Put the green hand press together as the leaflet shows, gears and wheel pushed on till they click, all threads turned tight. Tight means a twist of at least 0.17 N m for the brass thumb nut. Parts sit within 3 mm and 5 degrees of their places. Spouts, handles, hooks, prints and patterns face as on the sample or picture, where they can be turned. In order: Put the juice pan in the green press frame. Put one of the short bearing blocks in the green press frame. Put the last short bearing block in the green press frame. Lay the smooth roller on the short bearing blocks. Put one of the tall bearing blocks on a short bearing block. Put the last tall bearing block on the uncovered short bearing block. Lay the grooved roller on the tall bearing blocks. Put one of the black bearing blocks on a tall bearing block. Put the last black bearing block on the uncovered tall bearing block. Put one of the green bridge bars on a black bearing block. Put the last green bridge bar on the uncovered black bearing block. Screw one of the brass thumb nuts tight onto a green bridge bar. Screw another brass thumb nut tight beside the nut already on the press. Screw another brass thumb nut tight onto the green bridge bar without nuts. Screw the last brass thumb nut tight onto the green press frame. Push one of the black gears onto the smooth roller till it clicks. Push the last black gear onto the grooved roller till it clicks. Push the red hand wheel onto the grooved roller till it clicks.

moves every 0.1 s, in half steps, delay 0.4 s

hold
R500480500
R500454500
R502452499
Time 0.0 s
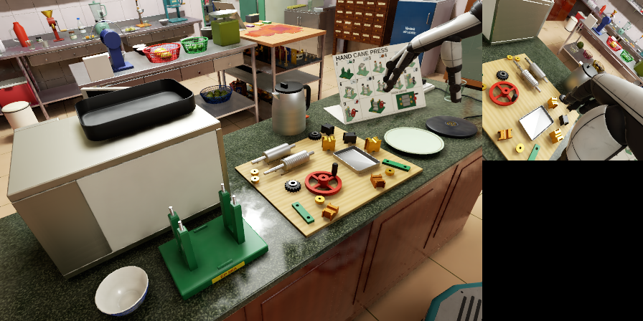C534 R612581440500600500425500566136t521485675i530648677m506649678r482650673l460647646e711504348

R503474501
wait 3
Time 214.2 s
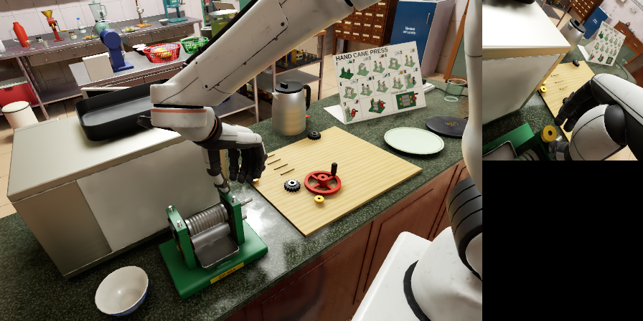C534 R482609392501600500549499587028t520541676i530590678m506590678r482591673l461594655e553494329

R507496464t500501500
R538498474t499499500
R550500471
R546498472m500496499
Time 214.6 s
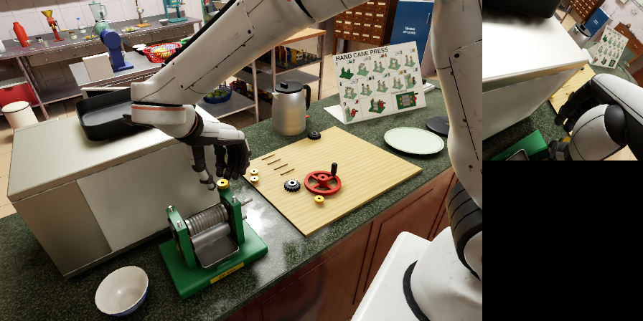C534 R473609397502600500549499587027t522542677i530591678m506590678r482591673l461594655e545497332

R539498498m500499500
R527498525i499494499
R497500531i500497500
R467502522i500499500
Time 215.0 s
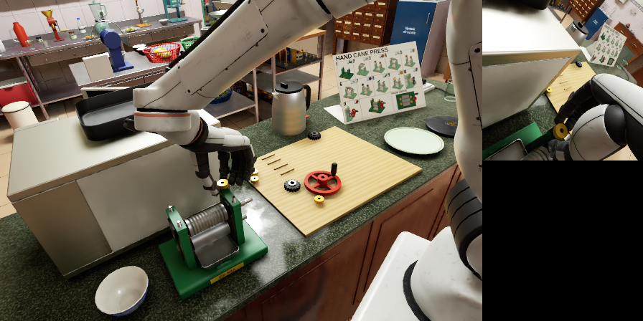C534 R477609390502600501549499587029t522542677i530594678m506591678r482591673l461594655e550495328

R456500527t501501500i500501500
R457500533t504504500
R467500508
R477500472t502504499
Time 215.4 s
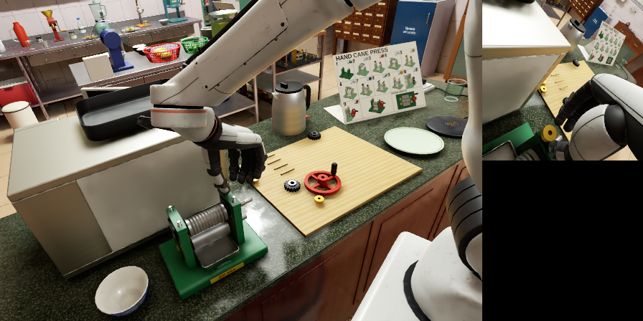C534 R481609393502600500549499587029t519540677i530590678m506590678r482591673l461594655e551495329

R507496464t500501500
R538496474t499499500
R551498473t499499500
R546498472m500496498
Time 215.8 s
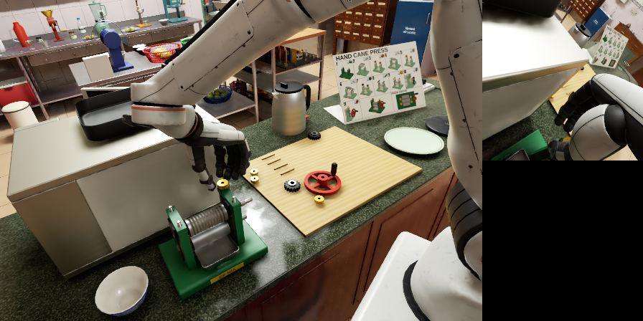C534 R472610395502600500549499587027t522542677i530591678m506590678r482591673l461594655e544498331

R538498496m500499500
R527498525i500495499
R495500528m500501500
R465502512
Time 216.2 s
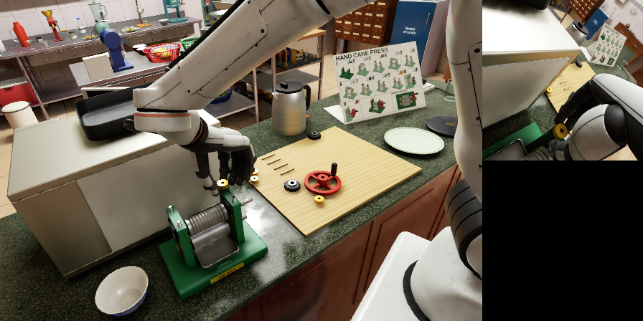C534 R478609390502600501549499587029t521542677i530593679m506591678r482591673l461594655e550495329

R467500501i500501500
Rt502502500i500501500
R500498500t501501500
hold
